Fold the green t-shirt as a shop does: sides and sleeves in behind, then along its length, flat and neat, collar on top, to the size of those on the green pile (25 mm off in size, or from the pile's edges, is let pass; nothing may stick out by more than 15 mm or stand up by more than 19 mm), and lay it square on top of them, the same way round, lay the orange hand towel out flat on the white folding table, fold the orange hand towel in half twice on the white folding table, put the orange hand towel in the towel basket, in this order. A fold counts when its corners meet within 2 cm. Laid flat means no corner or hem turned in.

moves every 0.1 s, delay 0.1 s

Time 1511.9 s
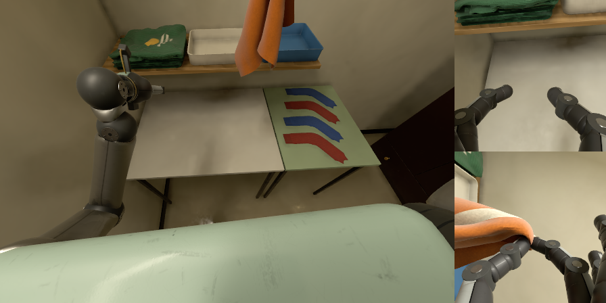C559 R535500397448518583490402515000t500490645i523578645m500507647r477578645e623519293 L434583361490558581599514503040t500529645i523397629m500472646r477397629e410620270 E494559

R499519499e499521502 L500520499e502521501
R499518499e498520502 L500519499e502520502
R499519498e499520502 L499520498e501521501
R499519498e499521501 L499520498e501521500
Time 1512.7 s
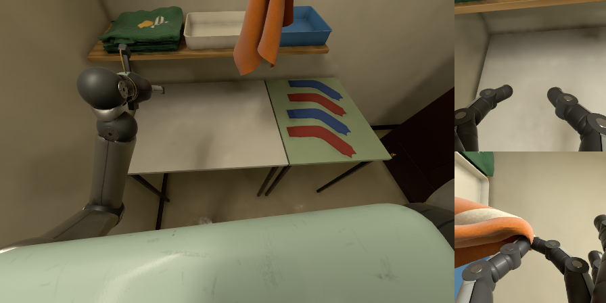C559 R535499398448518583490402515000t500490645i523578645m500507647r477578645e623518293 L434583361490558581599514503040t500529645i523397629m500472646r477397629e410619270 E494559

R499519498e499520501 L500519498e502521502
R499520498e499522502 L499520498e502522501
R499520498e499522502 L499520499e501522501
R499517498e498519502 L500518499e501520503
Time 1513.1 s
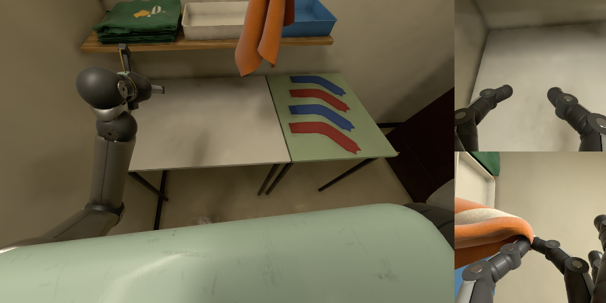C559 R535499398448518583490402515000t500490645i523578645m500507647r477578645e623518293 L434583361490558580599514503040t500529645i523397629m500472646r477397629e410619270 E494559

R499512498e497516502 L500513499e502517506
R499506498e498510502 L499507498e502511504
R499501498
hold
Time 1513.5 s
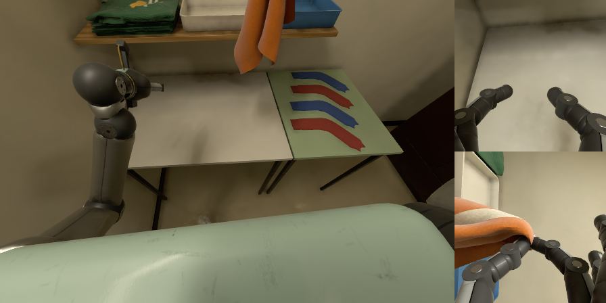C559 R535497398448518583490402515000t500490645i523578645m500507647r477578645e622518293 L434581361490558581599514503040t500529645i523397629m500472646r477397629e410619272 E494559

hold
hold
hold
hold
